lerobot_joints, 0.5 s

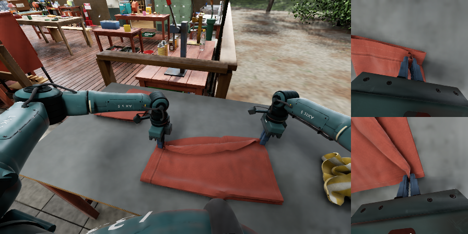R joints 76 24 -89 45 -94 83 -68, 593 -245 807, -10 -1 -100, 100 0 -10, 7. L joints 78 39 -96 93 -96 79 -36, 460 179 810, -9 -1 -100, 100 0 -9, 8. Torso joints 372. Base. Head 15 42. Camera 110 22 1307, 72 19 -67, 26 -97 0
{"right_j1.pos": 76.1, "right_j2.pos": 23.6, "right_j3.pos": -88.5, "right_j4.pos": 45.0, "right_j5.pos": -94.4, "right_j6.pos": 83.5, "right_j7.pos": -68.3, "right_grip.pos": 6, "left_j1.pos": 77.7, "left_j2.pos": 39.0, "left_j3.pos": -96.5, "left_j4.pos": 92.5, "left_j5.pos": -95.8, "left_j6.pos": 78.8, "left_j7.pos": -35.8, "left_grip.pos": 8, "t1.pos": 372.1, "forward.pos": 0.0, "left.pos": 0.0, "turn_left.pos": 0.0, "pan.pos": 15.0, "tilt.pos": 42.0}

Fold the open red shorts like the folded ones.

{"right_j1.pos": 76.1, "right_j2.pos": 23.6, "right_j3.pos": -88.5, "right_j4.pos": 45.0, "right_j5.pos": -94.4, "right_j6.pos": 83.4, "right_j7.pos": -68.3, "right_grip.pos": 36, "left_j1.pos": 77.8, "left_j2.pos": 39.0, "left_j3.pos": -96.5, "left_j4.pos": 92.5, "left_j5.pos": -96.0, "left_j6.pos": 78.7, "left_j7.pos": -35.7, "left_grip.pos": 36, "t1.pos": 372.1, "forward.pos": 0.1, "left.pos": 0.0, "turn_left.pos": 0.0, "pan.pos": 14.9, "tilt.pos": 42.0}
